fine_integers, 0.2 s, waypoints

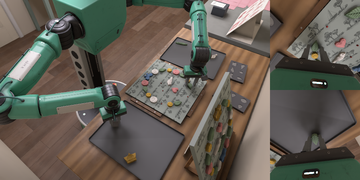R 445 -348 26, 1 0 -100, -52 -85 0, 25. L 641 79 36, 0 0 -100, -82 -58 0, 35. Base. Camera 779 -651 810, -37 52 -77, 82 58 0
44482,-34759,2637,30222,-8536,90,2510,64097,7874,3576,27873,-14452,-43,3510,0,0,0

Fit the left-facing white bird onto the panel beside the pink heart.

44852,-34050,4525,29870,-9718,70,10,64185,8989,4997,28424,-13349,-61,3810,-13,-9,0
